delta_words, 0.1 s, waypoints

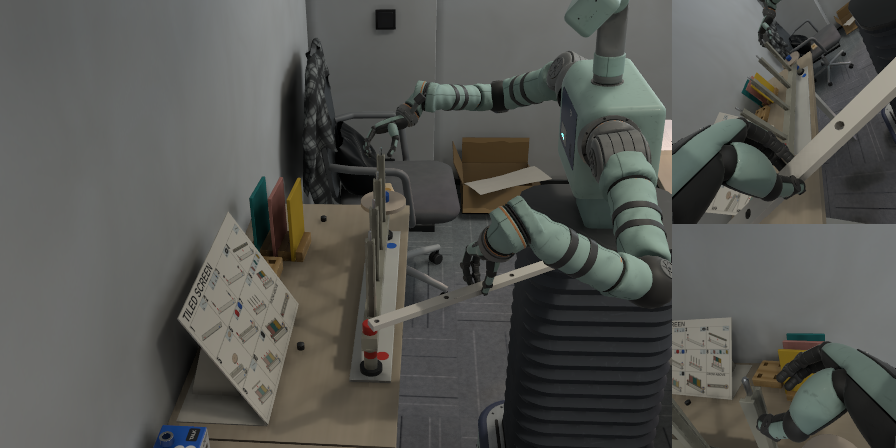R 76 848 1861, -19 62 -76, -96 3 26, 39, tips 12 14 104, 17 66 105, 3 66 105. L 227 813 1194, 0 100 0, 46 0 -89, 17, tips 12 -27 106, 18 -56 105, 4 -57 107. Base. Camera 1146, -2 49 87, 100 4 0

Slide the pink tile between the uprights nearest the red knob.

R left 47 down 14 away 17 tipaway 11 cw 1 open 1t500500500i500500500m500501500 L left 1 away 1 close 14t501485496i500506498m500508497 B500500499
